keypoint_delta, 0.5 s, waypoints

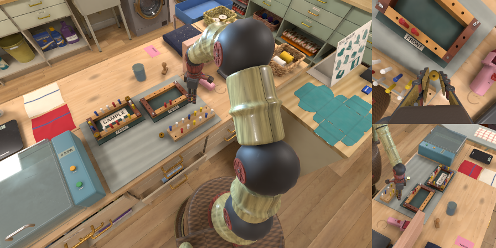R 39 759 613, 0 100 1, 25 -1 97, 27. Camera 839, 0 86 51, 100 0 0

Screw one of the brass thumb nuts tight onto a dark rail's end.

R452492574533500513465500483
